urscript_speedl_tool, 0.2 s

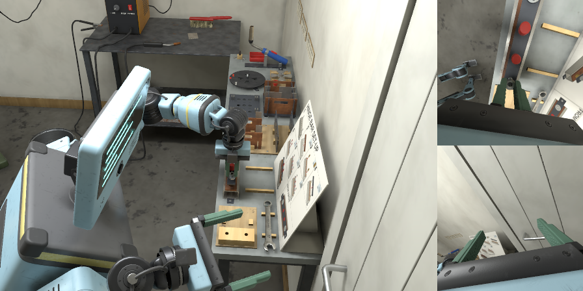R 59 567 448, 92 7 39, 36 29 -89, 110. L 55 906 1017, 0 100 0, 100 0 -6, 16. Base. Camera 1827, 1 61 79, 100 -1 0

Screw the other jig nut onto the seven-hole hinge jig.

speedl(in_tool([0.000, 0.000, 0.000, 0.00, 0.00, 0.00]), a=5) # right
rq_move(0) # right
speedl(in_tool([0.002, 0.000, 0.000, -0.01, 0.01, 2.01]), a=5) # left
rq_move(255) # left
set_base([0.000, 0.000, 0.00])
